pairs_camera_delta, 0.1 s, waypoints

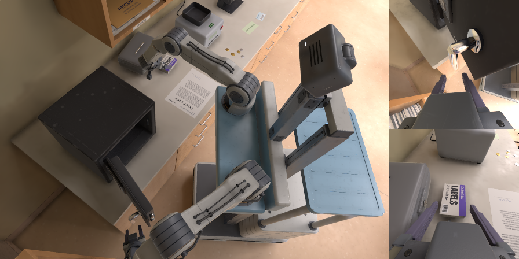R -181 -389 1509, 25 -21 95, 87 47 -12, 80. L -251 416 1058, -28 -12 95, 93 -26 24, 40. Camera 1235, 12 -46 -88

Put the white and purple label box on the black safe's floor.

R: position x=-2 y=-1 z=+2 rotation rx=+0.6 ry=+0.6 rz=-0.5 | L: position x=-1 y=-1 z=+2 rotation rx=-0.1 ry=+1.4 rz=+3.9
